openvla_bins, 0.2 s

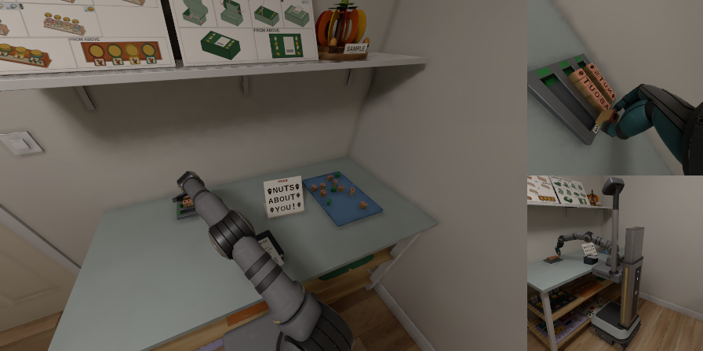R -280 102 843, 16 73 66, -34 -59 73, 10, tips 13 24 104, 13 56 105, 5 38 53. Base. Camera 676, 0 -79 -62

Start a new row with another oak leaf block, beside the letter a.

128 128 128 128 128 128 0 128 128 128 128 128 128 128 128 128 128 128 128
